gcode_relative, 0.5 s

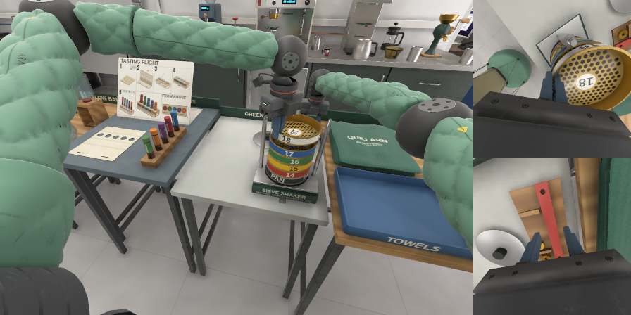R 1052 74 77, -1 0 -100, 11 -99 0, 44. L 672 143 233, 0 0 -100, 82 -57 0, 3. Camera 144 39 553, 72 32 -62, 41 -91 0

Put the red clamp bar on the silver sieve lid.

T1 G91 G1 X-0.2 Y2.5 Z-21.8
T2 G91 G1 X-0.2 Y1.5 Z-7.7 A0.0 B0.0 C0.0 S0.0
